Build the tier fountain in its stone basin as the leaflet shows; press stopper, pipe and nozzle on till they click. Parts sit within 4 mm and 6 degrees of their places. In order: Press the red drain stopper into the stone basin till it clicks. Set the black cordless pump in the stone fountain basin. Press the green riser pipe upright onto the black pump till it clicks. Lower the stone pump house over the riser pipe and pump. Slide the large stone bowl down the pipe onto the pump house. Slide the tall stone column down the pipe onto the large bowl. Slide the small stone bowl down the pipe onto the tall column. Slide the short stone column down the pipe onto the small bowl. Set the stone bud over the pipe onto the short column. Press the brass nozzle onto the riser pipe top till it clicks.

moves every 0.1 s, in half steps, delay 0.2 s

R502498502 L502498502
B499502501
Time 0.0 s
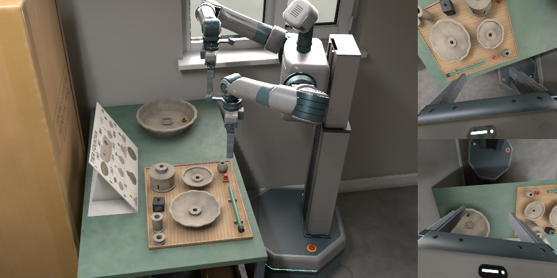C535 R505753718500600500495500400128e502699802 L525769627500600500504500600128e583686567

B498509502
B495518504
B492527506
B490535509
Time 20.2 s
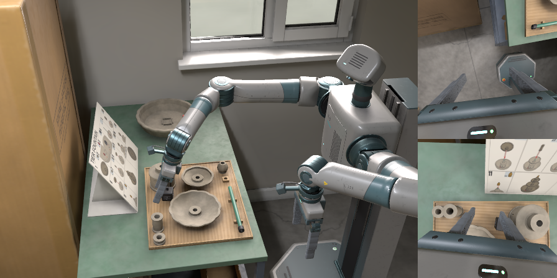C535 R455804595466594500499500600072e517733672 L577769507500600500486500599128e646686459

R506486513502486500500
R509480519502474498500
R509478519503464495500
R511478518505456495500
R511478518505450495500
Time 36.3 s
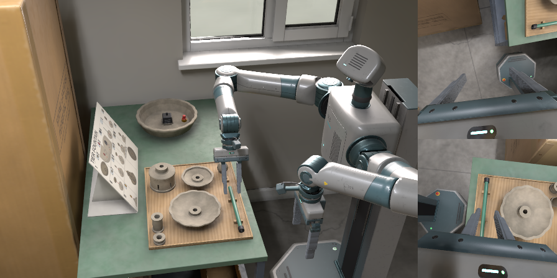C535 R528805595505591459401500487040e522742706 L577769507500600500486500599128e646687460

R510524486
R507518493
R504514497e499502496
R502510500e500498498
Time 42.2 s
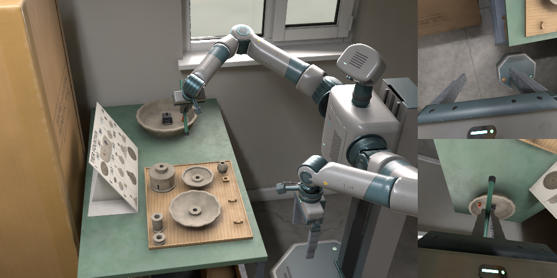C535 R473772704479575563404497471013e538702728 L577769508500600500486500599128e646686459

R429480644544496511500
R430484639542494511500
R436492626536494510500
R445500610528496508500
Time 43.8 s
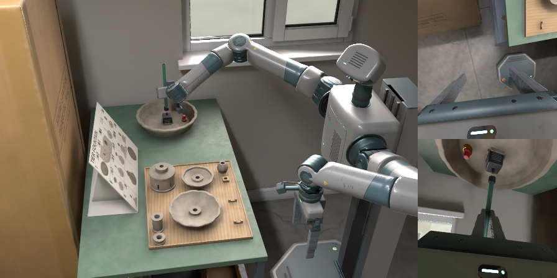C535 R450775748470543585406500467013e537715733 L577769508500600500486500599128e646686459

hold
hold
R504498499
R504498497
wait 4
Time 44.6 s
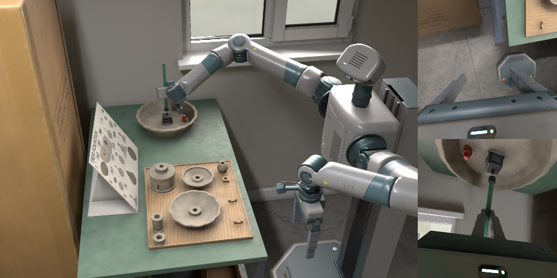C535 R450775747470543585406500467013e537715733 L577769508500600500486500599128e646686459

R502508502
R502518502
R502526502
R502526502
R502518500
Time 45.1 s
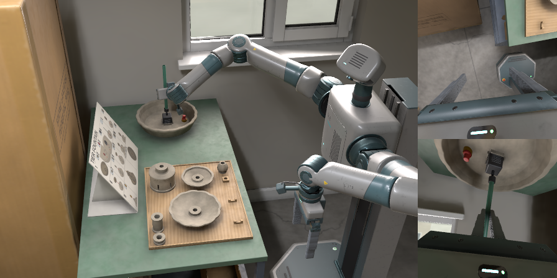C535 R450778747470543585405500467013e536716733 L577769508500600500486500599128e646686459

hold
hold
hold
hold
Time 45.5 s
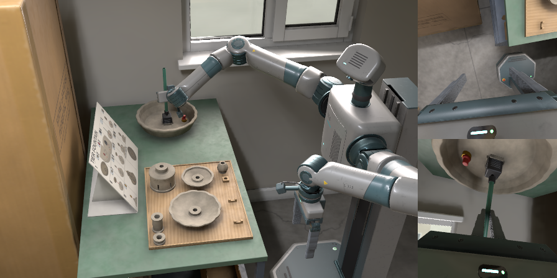C535 R450780747470543585406500467013e536717732 L577769508500600500486500599128e646686459

R502506502
R502514502
R502520502
R502520500
R502516500
R502520502500500500500
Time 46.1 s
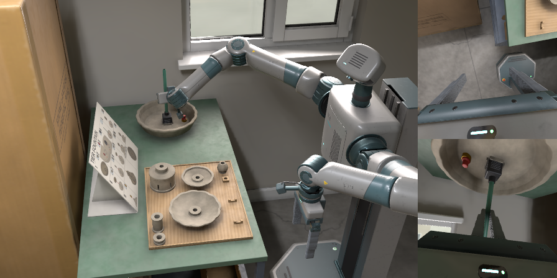C535 R450782747470542586406500467013e535718732 L577769508500600500486500599128e646686459

hold
hold
hold
R501510504
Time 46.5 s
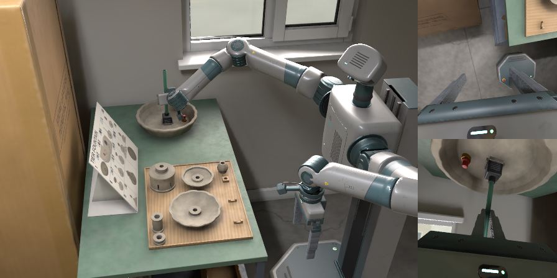C535 R451782747470541586405500468013e535719731 L578769507500600500486500599128e645686459

R500506502496498499527
R500504502
hold
hold
R508492497
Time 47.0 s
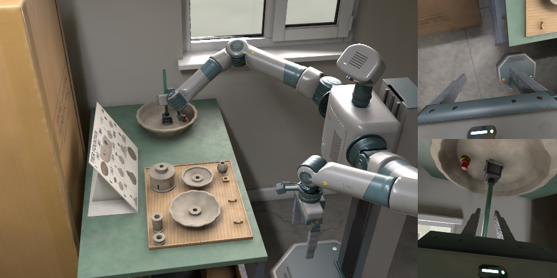C535 R450783747470542586406500467040e535719732 L577769508500600500486500599128e646686459

R509488482
R512486462
R513484429494502501500
R516486400488504500500
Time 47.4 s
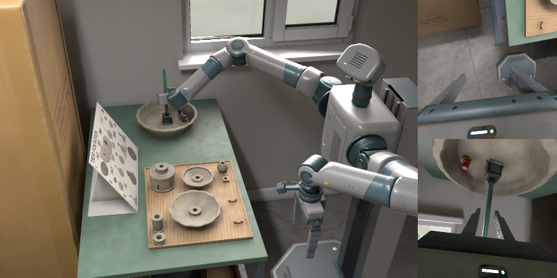C535 R451782745470542585406500467040e535718732 L577769508500600500486500599128e646686459

R516490390476508500500
R514498390463510498500
R512504401455512499500
R509506405449512498534
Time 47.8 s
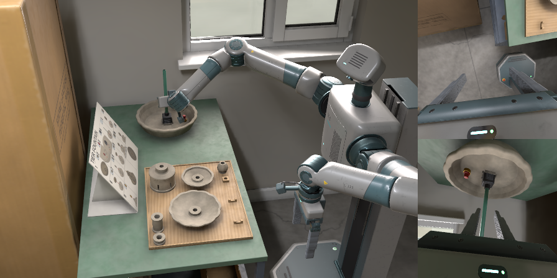C535 R453781729472551581405496470040e533716727 L577769507500600500486500599128e646686459

R509508409449512500500
R507508410449512500500
R507508408449512500500
R507508408449512498500
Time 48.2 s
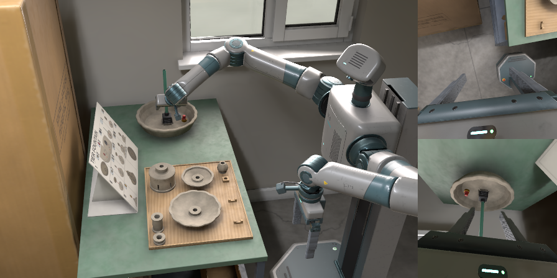C535 R454782714477571567403490478074e532715725 L577769508500600500486500599128e646686459

R507508406449512498500
R505508406449512498500
R505508406449512500500
R505506406447512501500
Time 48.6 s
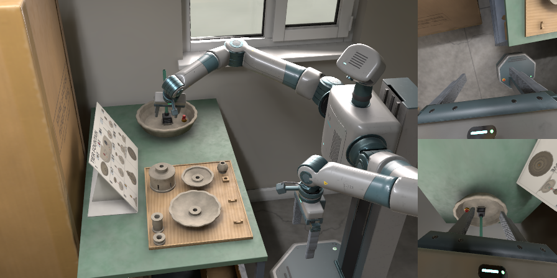C535 R455783700482587546402486488074e531716725 L577769508500600500486500599128e646686459

R505506406447512501500
R505506406447512501500e501518508
R505506406449512500500e499518504
R504504404449512500500e501522508
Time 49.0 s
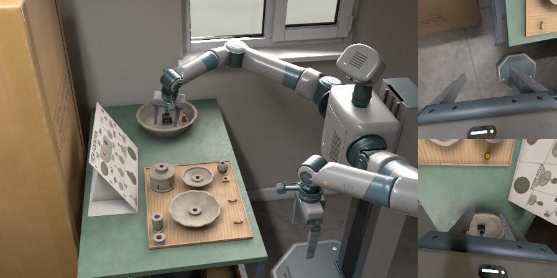C535 R456785685484596522401484499074e531719725 L577769508500600500486500599128e646686459

R504504404449512498500e501526508
R504504404449512498500
R502502404447512499500
R502502404447512501500
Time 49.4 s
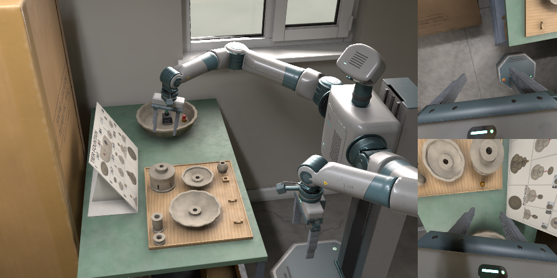C535 R456786669485599497402485509074e532722727 L577769508500600500486500599128e646686459

R503502406447512501500
R503502406449512500500
R501502407449512500500
R501502409449512500500
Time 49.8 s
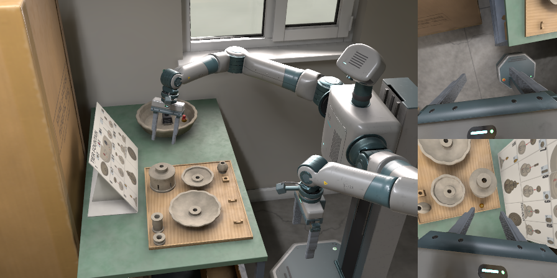C535 R456787654484594471402490519074e532728729 L577769508500600500486500599128e646686459

R500504415453510500500
R501504423458510501500
R501506431465508500500
R502506439474506500500
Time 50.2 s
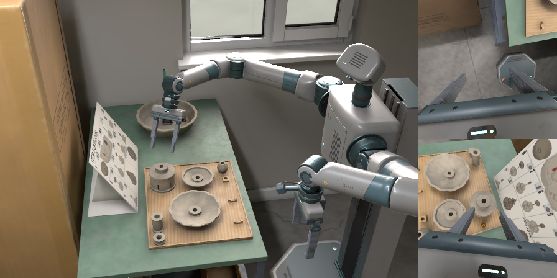C535 R456787640482584449404496527074e533736730 L577769508500600500486500599128e646686459

R502508451482504501500
R502510461
R502512475494502501500
R501512484496500501500
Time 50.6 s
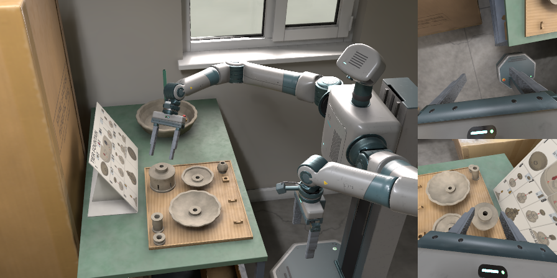C535 R456789632481578440405499530074e533741729 L577769508500600500486500599128e646686459

R503512493
R502508498
R502504500
hold
